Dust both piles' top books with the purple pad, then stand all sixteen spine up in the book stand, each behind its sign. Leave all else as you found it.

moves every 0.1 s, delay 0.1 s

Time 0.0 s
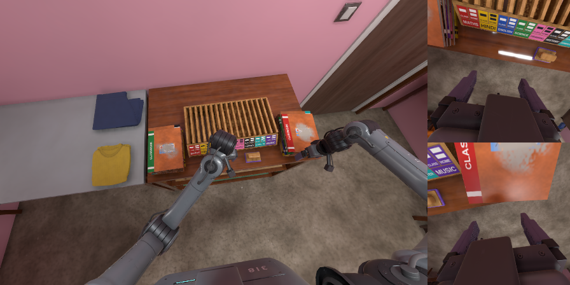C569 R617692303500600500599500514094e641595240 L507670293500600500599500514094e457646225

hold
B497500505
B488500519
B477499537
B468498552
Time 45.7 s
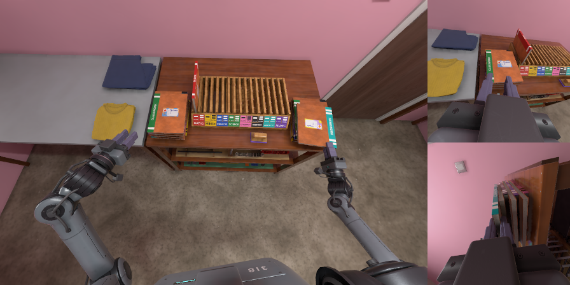C569 R639678317503500600500600500012e626623193 L421636311521544587597500476028e422649192

R473476504500499489500e512485498
R463476505500499485500e510487499
R458476506500498483500
R457476506500498483500
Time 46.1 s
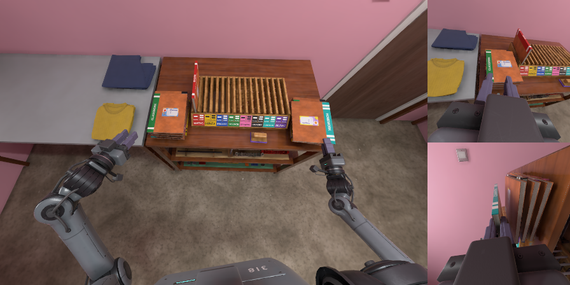C569 R628668318502504600517599495012e632615192 L421635311522544587597500476028e422649192

R457477506499498483500
R457477506499498483500
R458477507500497483500e502501509
R460477509500497483500e500504512
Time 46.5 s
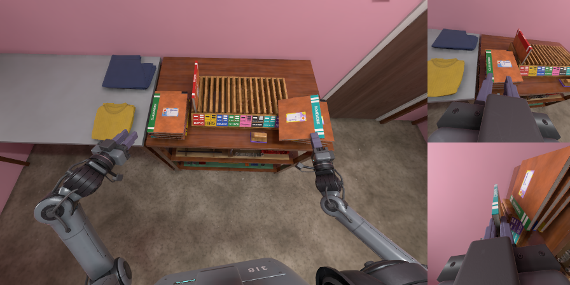C569 R611659320502508600540591492012e634612193 L421635311521544587597500476028e422649192

R462477511499498483500e497509513
R464478514499498483500e495513515
R467479516499498483500e493515517
R471479521499497483500
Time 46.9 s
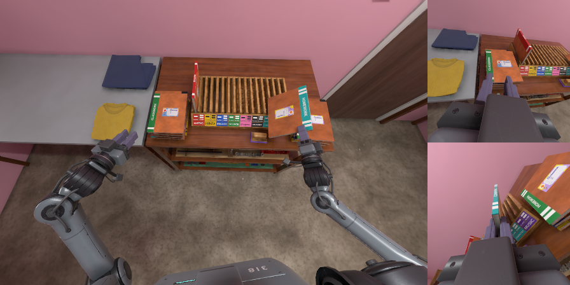C569 R592649325501512599566575490012e634615200 L421635311521544587597500476028e422649192

R475481525499497483500
R482482531499498482500
R487483537498498483500
R494485544498497484500
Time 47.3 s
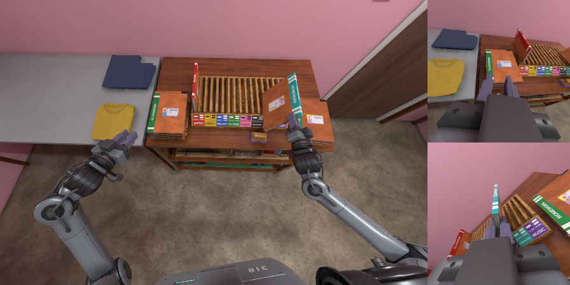C569 R581641336502516599584554489012e629622210 L421635311521544587597500476028e422649192

R500486548498497484500
R503487549497497483500e496497541
R503487549496496483500e495494542
R503488546495496484500e493494539
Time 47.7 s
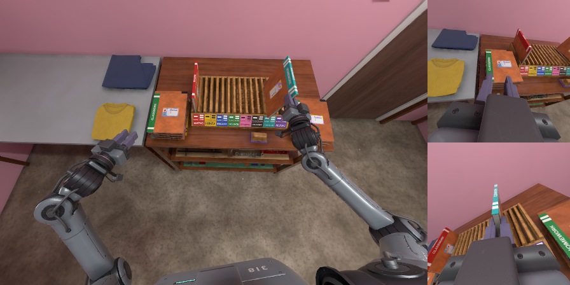C569 R579636354503522598594533490012e627623228 L421635311521544587597500476028e422649192

R502489542495496485500e492494536
R501490534495496487500
R500492526495496489500
R500495514497497494500
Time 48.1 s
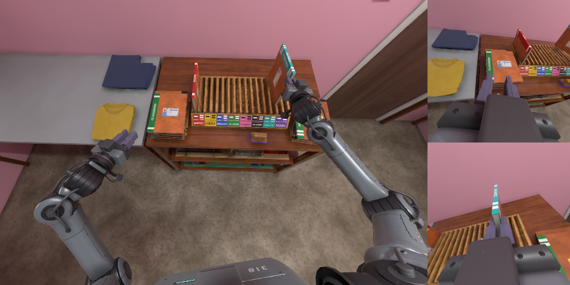C569 R580631375503532595600506495012e624620244 L421635311521544587597500476028e422649192

R501498504500499498500
hold
hold
R500507499503500500500
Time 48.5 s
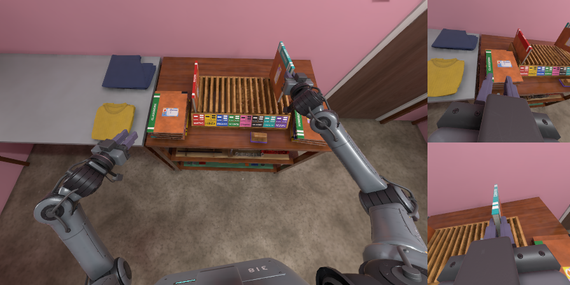C569 R580630378503535594600500497012e622619248 L421635311521544587597500476028e422649193

R500516496505500500500
R499524487509500500500
R499526478514500500500
R499528474516500500500
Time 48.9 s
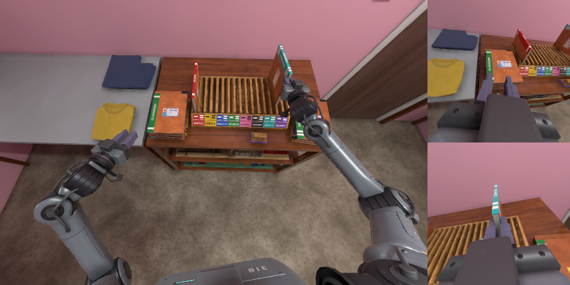C569 R580635377503530595600500497012e623622244 L421635311522544587597500476028e422649192

R500527474515501500500
R500517476510501500500
R500509479504500500500
R501511490500500500500e503498495
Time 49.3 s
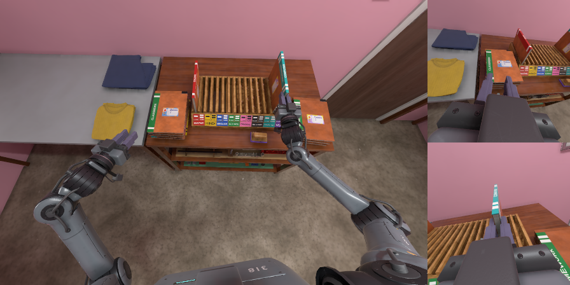C569 R579647365503508600600500497012e620628234 L421635311522544587597500476028e422649193

R502520502498500500500e496502503
R500528509495500500500
R500528510496500501500
R500516507498500500500
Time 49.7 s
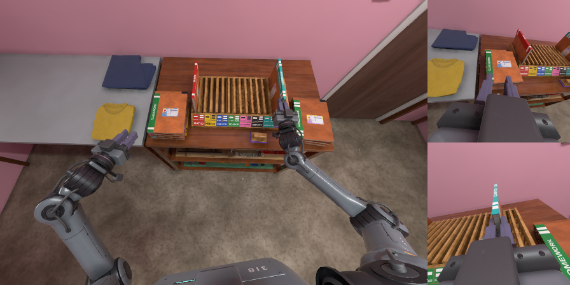C569 R580656363503511599600500497012e619630234 L421635311521544587597500476028e422649192

hold
R501501501501500500500
hold
hold
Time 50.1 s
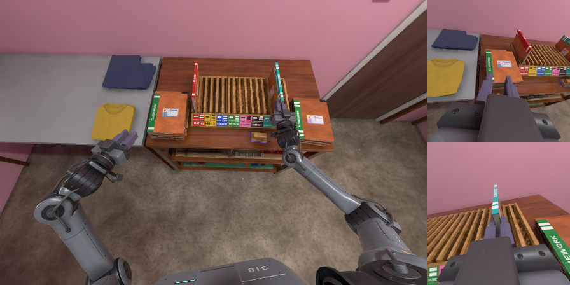C569 R580660365503513599600500497012e617631235 L421635311521544587597500476028e422649192

R500501500500500500516
R500501499
hold
R500501498
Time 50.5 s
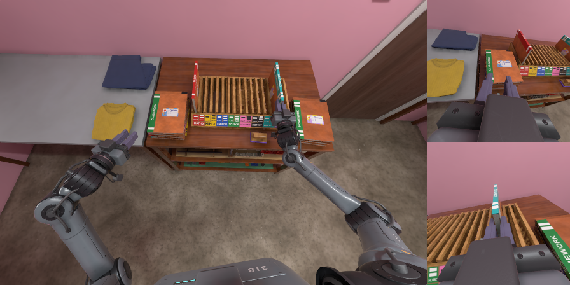C569 R580660365503512599600500497012e617631235 L421635311522544587597500476028e422649192

R500501497
R500499497
R500499496
R500499493
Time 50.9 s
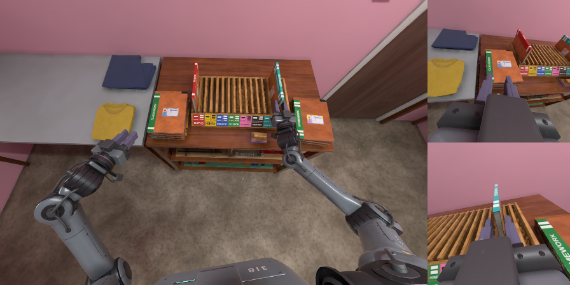C569 R580660364503512599600500497028e617631234 L421635311522544587597500476028e422649192

R499499489
R500498484500500499500
R504498472498499495500
R509499461497499491500
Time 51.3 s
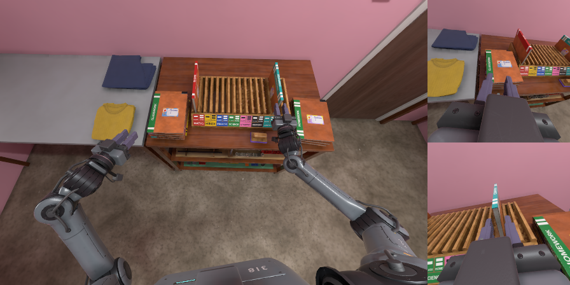C569 R580659357503513599600499497028e620630231 L421635311522544587597500476028e422649192

R514502462496498487500e526477483
R516505471495497484500
R517505478495496483500
R517505479496497484500
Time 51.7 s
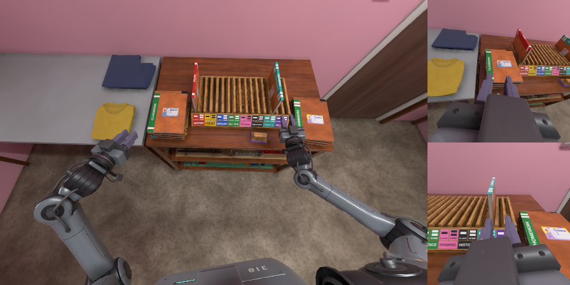C569 R586660342502519598597478502028e630620223 L421635311522544587597500476028e422649192

R517506479495497484500
R518506481495497483500
R519505485495497483500
R520505488495497483500
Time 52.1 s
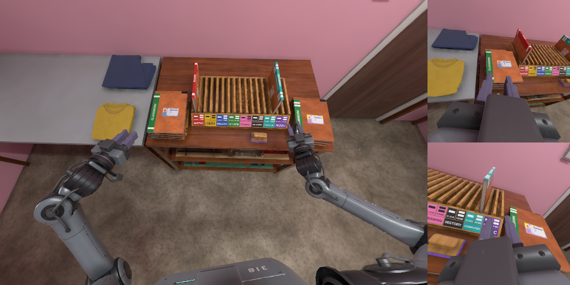C569 R593663335503525597590457508028e638610221 L421635311522544587597500476028e422649192

R520504491496497483500
R520504494496498483500
R521504497496498483500
R522504500495497483500
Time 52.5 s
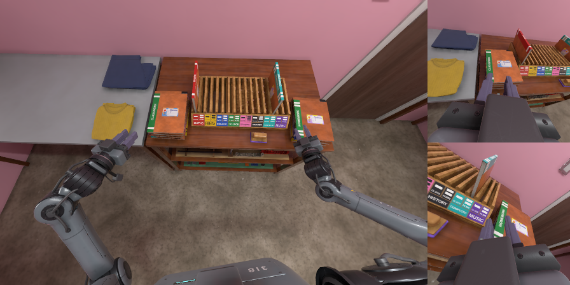C569 R603665330507531595573434516028e643601221 L421635311522544587597500476028e422649192

R523504503495497483500
R523503505496498483500
R522503507496498484500
R523503509496498483500
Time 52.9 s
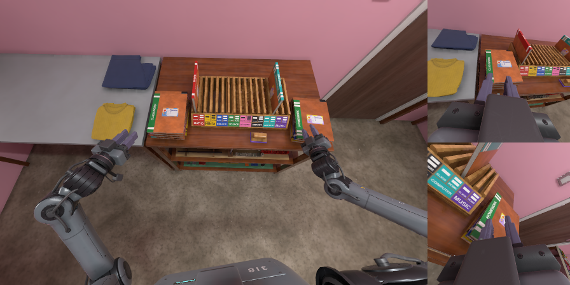C569 R613666332511535593553418524028e645594223 L421635311522544587597500476028e422649192

R524502511496498483500
R524503511496497483500
R523504511496497483500
R522506512496498484500
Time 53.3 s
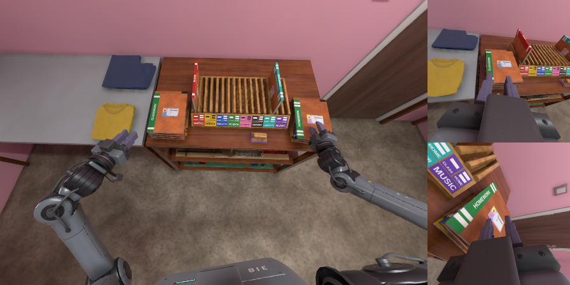C569 R623668336517537592528409531028e645592225 L421635311522544587597500476028e422649192

R517511515497498486500
R511516517498498489500
R504516512498499494500
R501512505499500498500
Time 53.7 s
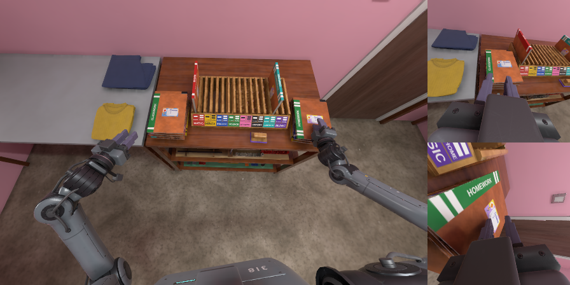C569 R630673343521537591510407535028e643598227 L421635311521544587597500476028e422649192

R500506501
hold
hold
hold
R499504492
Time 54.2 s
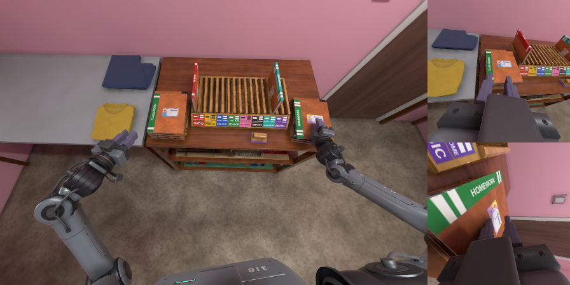C569 R630675344522536591509407535027e641602227 L421635311522544587597500476028e422649192

R498504485
R497504479499500500500
R497503477
R497496482
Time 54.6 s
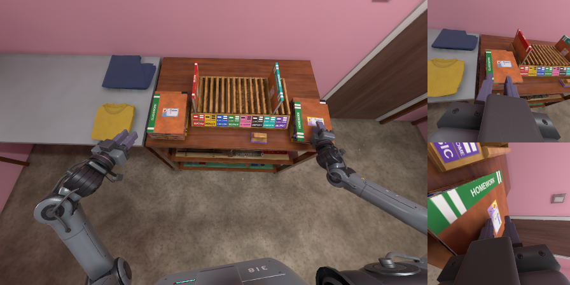C569 R630675340522536591509407535027e642600225 L421635311522544587597500476028e422649192

R497489487
R491489483502500500500
R484496474504500499500
R479501468504500499500
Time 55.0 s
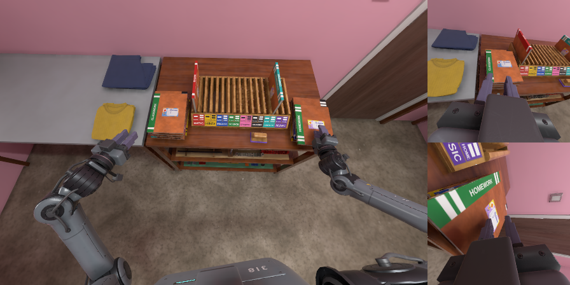C569 R628671333522536591508407535028e645594224 L421635311522544587597500476028e422649192

R479501468504501499500
R480500470505501499500
R481502472506500499500e493519489
R484512477510500498500
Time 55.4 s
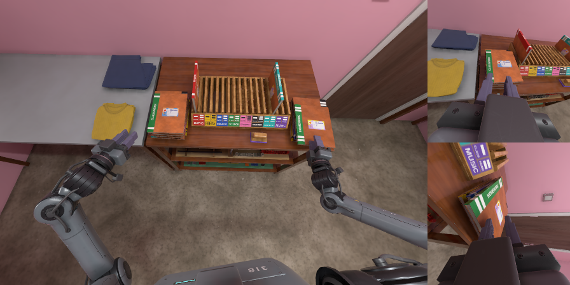C569 R619671318523530593507404529028e643599219 L421635311522544587597500476028e422649192

R487520485515500496500
R492523495518501496500e463558478
R497520505517501496500e459553480
R501512515510501497500e470534491
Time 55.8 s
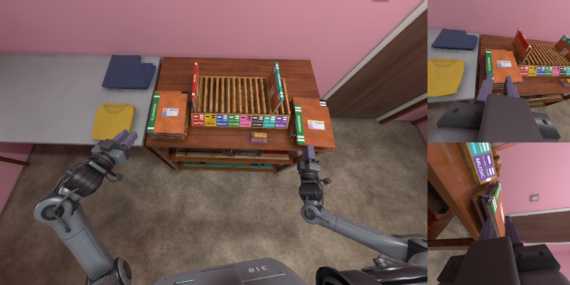C569 R613679311524509597503400509028e633618212 L421635311521544587597500476028e422649192

R503504523503500499500e486515504
R504499522
R503499514
R501501505
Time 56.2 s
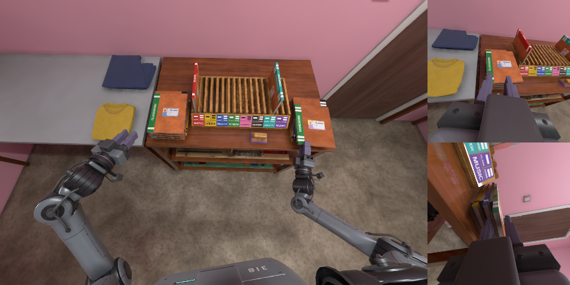C569 R614681319525499597500400499028e624628211 L421635311521544587597500476028e422649192

R500501501
hold
hold
R500500500500500500472
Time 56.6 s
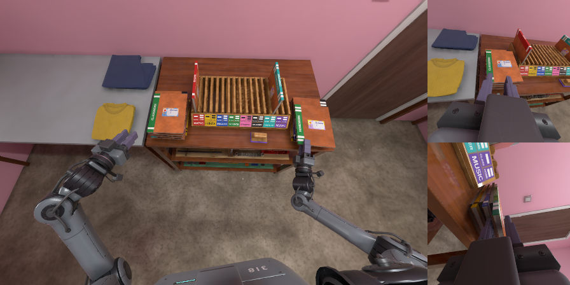C569 R614682321525500597500400500028e624628212 L421635311522544587597500476028e422649192

hold
hold
hold
hold
R500500500
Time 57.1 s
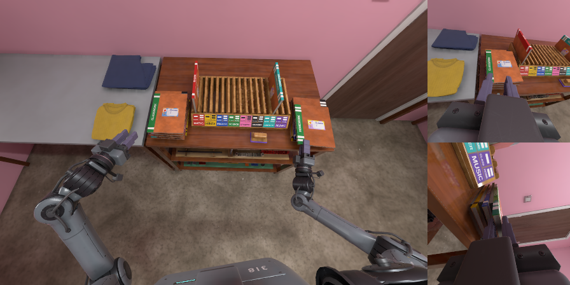C569 R614682321525500597500400500017e624628212 L421635311522544587597500476028e422649192

hold
hold
R499495500
R499485501501500501500
R495471503503499504500
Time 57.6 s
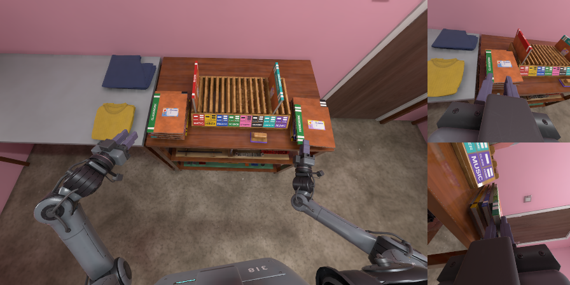C569 R614681321525501597500400501012e625627212 L421635311522544587597500476028e422649192

R489457508506499508500
R483450511509498512500
R480448512510497513500
R479450511510497514500
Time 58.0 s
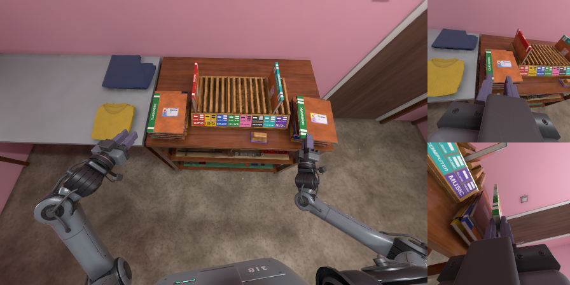C569 R609665323524498597513401495012e630621212 L421635311522544587597500476028e422649192

R479450511510498515500e503496508
R477451512509498515500
R475454514507498514500
R472457516506498515500
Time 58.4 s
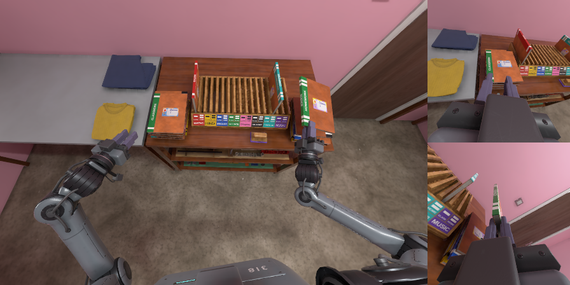C569 R599643328522492597536408485012e633618215 L421635311522544587597500476028e422649192

R469460517504498516500
R466463519502499516500
R463466520501499515500
R461470521500498516500e468526527
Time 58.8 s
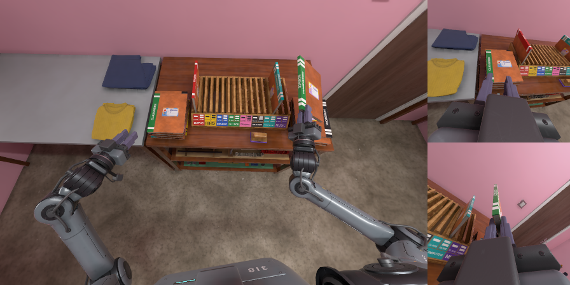C569 R586626336522495597559421483012e627625220 L421635311521544587597500476028e422649192

R459474522499498516500e463525531
R459477524497499515500e454525534
R457480525496499515500e448522536
R456484525495498515500e447516536
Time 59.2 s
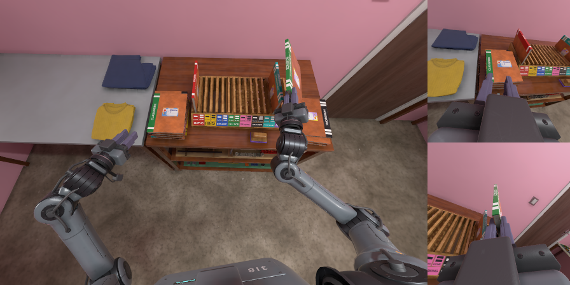C569 R571616344521504598575435486012e609636234 L421635311521544587597500476028e422649192

R457487525495498516500e448509535
R459491526495499516500e451503532
R461497527496499516500e457499526
R465505527496499516500
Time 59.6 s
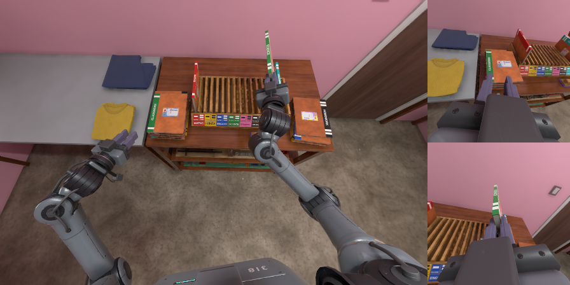C569 R549610357515521597591458495012e585641250 L421635311521544587597500476028e422649192

R470513528496500517500
R477522529497500517500
R483533530498500516500
R490537526498501514500
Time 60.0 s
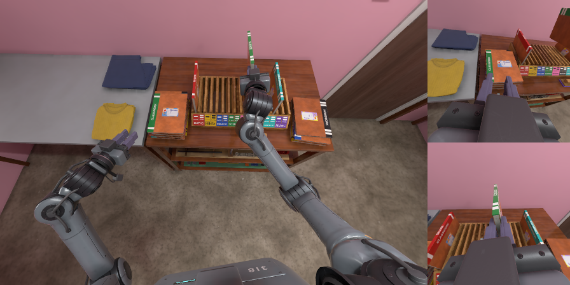C569 R535615370507531595599483498012e570641255 L421635311521544587597500476028e422649192

R495533520499501511500
R499522512500501506500
R502510505
R502502501
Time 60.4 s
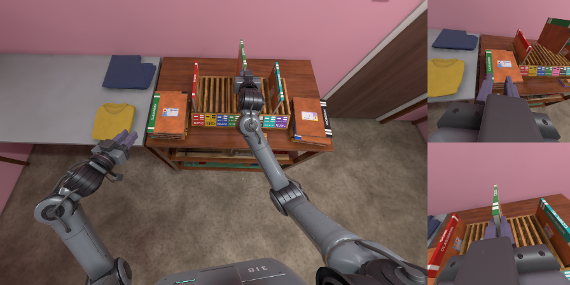C569 R531629379503535594600500497012e563643253 L421635311521544587597500476028e422649192

hold
R501500500502500500500
R501499500
hold
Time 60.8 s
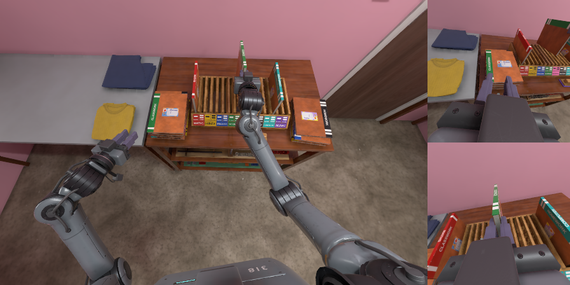C569 R532629379503535594600500497012e563643252 L421635311522544587597500476028e422649192

hold
R500499500502500500500
R500498501
hold
